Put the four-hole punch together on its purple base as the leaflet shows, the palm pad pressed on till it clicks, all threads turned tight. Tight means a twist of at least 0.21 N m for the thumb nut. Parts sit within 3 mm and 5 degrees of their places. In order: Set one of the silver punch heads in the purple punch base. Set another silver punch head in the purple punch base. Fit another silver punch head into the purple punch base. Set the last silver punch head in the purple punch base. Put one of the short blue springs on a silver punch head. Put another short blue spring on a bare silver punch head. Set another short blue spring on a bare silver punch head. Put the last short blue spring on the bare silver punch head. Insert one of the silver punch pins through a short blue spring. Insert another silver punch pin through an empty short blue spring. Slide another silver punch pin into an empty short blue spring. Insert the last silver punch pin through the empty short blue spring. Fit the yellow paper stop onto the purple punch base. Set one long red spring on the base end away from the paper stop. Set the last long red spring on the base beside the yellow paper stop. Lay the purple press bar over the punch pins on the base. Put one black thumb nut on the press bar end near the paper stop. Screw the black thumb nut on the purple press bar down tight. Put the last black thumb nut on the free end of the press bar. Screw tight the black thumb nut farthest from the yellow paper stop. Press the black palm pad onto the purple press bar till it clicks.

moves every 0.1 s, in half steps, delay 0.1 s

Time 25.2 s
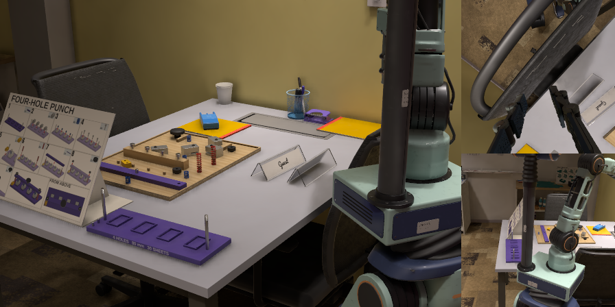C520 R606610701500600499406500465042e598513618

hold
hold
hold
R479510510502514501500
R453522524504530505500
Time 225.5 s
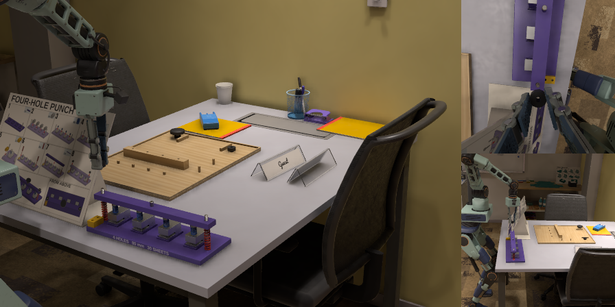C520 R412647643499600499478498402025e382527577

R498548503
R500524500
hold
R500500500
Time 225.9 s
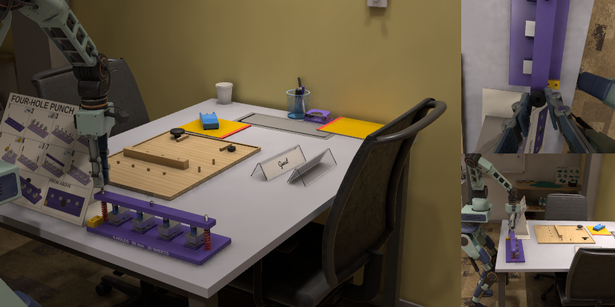C520 R412657643499600499478499402025e389529581

hold
hold
R500504500
R501508498
R501510498
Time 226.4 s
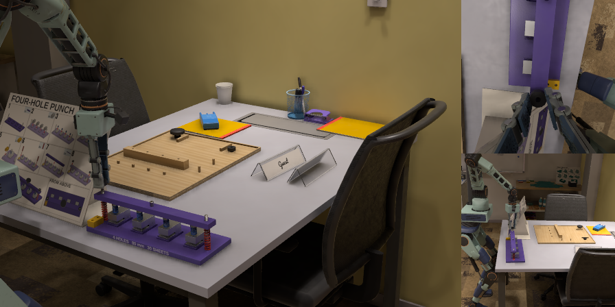C520 R412657643499600499478499402025e389529581

R500508500
R500508500498500499500
R500510500
R500510500
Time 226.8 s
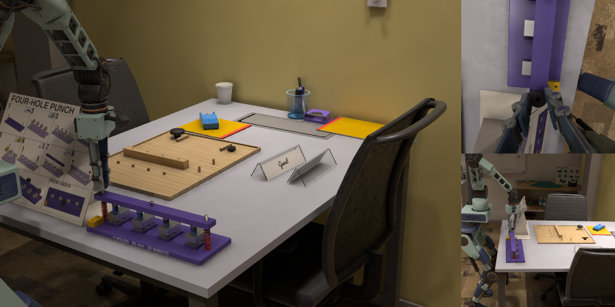C520 R412659643500600499478499402025e391530582

R500508500
hold
R500500500
hold
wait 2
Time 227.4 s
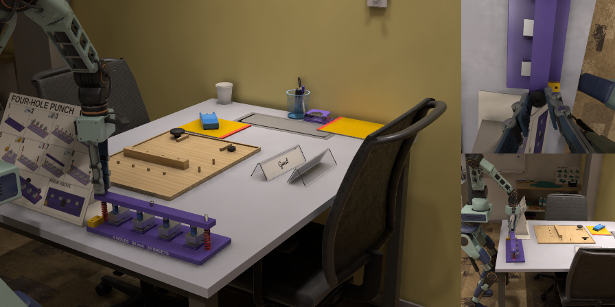C520 R412660643500600499478499402025e392530583

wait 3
R500500500500524500500
R500502500500562500500
R500502500500586500500
R500502500500594500500
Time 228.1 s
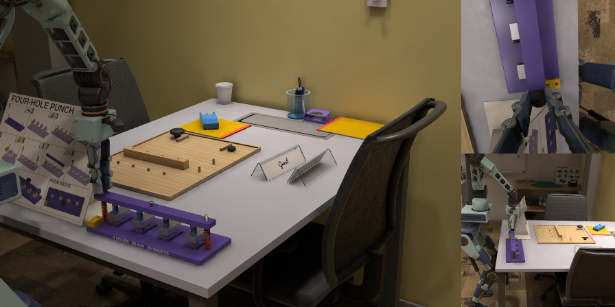C520 R412660643500600499450499413025e391528586

R500502500500596500500
R500502500500592500500
R500502500500594500500
R500502500500594500500
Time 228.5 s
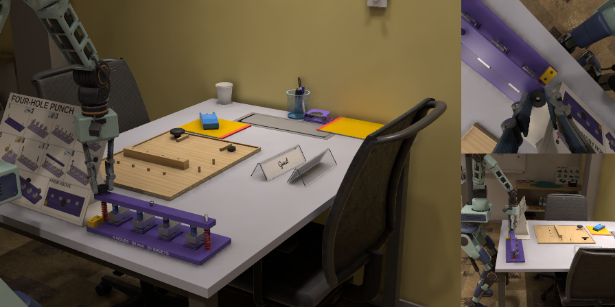C520 R412660643500600499406499467025e386522595

R500502500500594500500
R500500500500594500500
R500500500500594500500
R500502500500592500500
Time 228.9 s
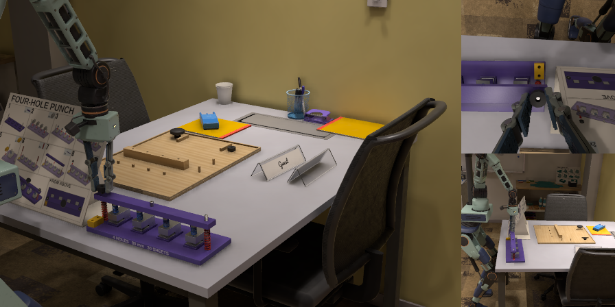C520 R412660643500600499407500538025e382518604

R500502500500594500500
R500502500500594500500
R500500500500594500500
R500500500500594500500
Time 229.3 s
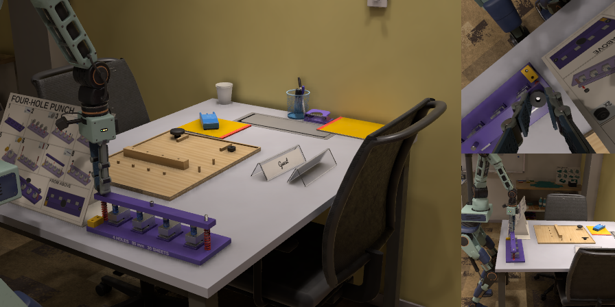C520 R412660643500600499454501589025e379516611

R500502500500592500500
R500502500500592500500
R501502498500594500500
R501500498498594499500
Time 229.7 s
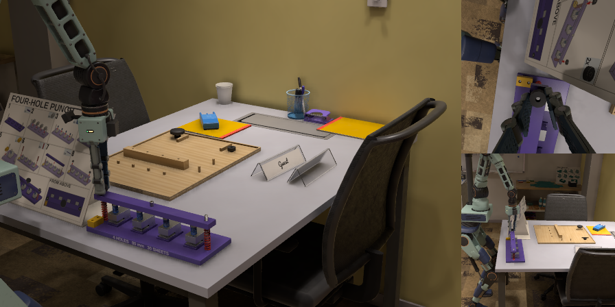C520 R412660643499600499523501597025e377515616

R501500498498594499500
R501502498500594500500
R501502498500592500500
R501502498498594499500
